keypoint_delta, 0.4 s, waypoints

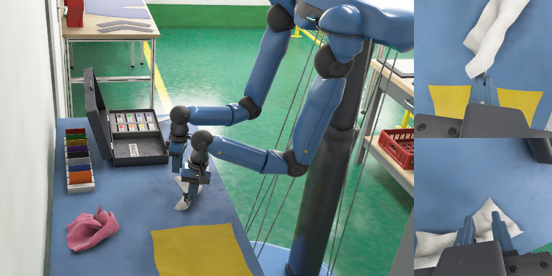R -32 1035 1559, 0 100 0, 19 0 98, 28. L 28 1019 1358, -9 100 -2, 99 9 5, 2. Base. Camera 1102, 4 50 87, 100 -8 0

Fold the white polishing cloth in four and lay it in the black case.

R512507493485501509510500500 L499500500506501501497501501 B500500500
